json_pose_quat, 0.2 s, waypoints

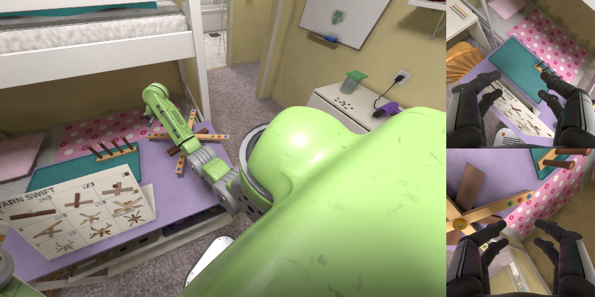R 734 -309 221, 56 -7 -82, 75 47 47, 46, tips 18 -31 147, 18 31 147, -18 31 147, -18 -31 147. L 720 186 484, 57 0 -82, 20 -97 14, 65, tips 18 40 146, 18 -41 146, -18 -41 147, -18 41 146. Base. Head -50 52. Camera 78 -69 750, 39 -47 -79, -77 -64 -1
{"right": {"position": [0.734, -0.309, 0.221], "rotation": [0.271, 0.499, 0.814, 0.121], "gripper": 0.046, "thumb": [0.018, -0.031, 0.147], "index": [0.018, 0.031, 0.147], "middle": [-0.018, 0.031, 0.147], "ring": [-0.018, -0.031, 0.147]}, "left": {"position": [0.720, 0.186, 0.484], "rotation": [0.036, 0.946, 0.119, 0.298], "gripper": 0.065, "thumb": [0.018, 0.040, 0.146], "index": [0.018, -0.041, 0.146], "middle": [-0.018, -0.041, 0.147], "ring": [-0.018, 0.041, 0.146]}, "base": [0.000, 0.000, 0.000], "head": [-0.877, 0.908]}

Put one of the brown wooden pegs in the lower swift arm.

{"right": {"position": [0.737, -0.303, 0.220], "rotation": [0.272, 0.499, 0.815, 0.117]}, "left": {"position": [0.724, 0.194, 0.480], "rotation": [0.039, 0.947, 0.119, 0.296], "thumb": [0.018, 0.041, 0.146]}, "base": [0.022, 0.044, 0.015]}
